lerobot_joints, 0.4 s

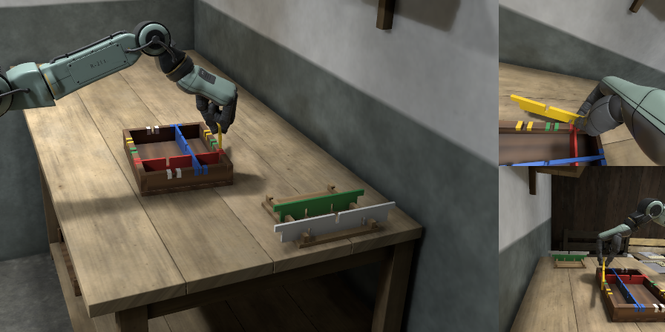R joints -8 7 102 -11 -69 34, 643 70 114, 12 16 -98, 93 -37 5, 0, tips 19 47 149, 22 66 151, 8 54 76, -14 52 68. Torso joints 741. Base. Camera 329 -1229 662, 26 86 -44, 96 -27 3
{"j1.pos": -8.2, "j2.pos": 6.7, "j3.pos": 101.9, "j4.pos": -11.5, "j5.pos": -69.1, "j6.pos": 34.0, "grip.pos": 0, "thumb_x.pos": 19.3, "thumb_y.pos": 46.5, "thumb_z.pos": 148.7, "index_x.pos": 22.1, "index_y.pos": 66.2, "index_z.pos": 150.6, "middle_x.pos": 8.3, "middle_y.pos": 53.7, "middle_z.pos": 75.9, "ring_x.pos": -13.5, "ring_y.pos": 51.6, "ring_z.pos": 67.6, "t1.pos": 741.1, "forward.pos": 0.0, "left.pos": 0.0, "turn_left.pos": 0.0}

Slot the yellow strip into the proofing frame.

{"j1.pos": -1.3, "j2.pos": 7.7, "j3.pos": 100.3, "j4.pos": 14.6, "j5.pos": -69.2, "j6.pos": -1.9, "grip.pos": 0, "thumb_x.pos": 20.4, "thumb_y.pos": 57.0, "thumb_z.pos": 145.0, "index_x.pos": 23.9, "index_y.pos": 54.5, "index_z.pos": 146.5, "middle_x.pos": 8.3, "middle_y.pos": 53.8, "middle_z.pos": 76.4, "ring_x.pos": -13.5, "ring_y.pos": 51.2, "ring_z.pos": 67.8, "t1.pos": 741.1, "forward.pos": -0.1, "left.pos": 0.0, "turn_left.pos": 0.0}
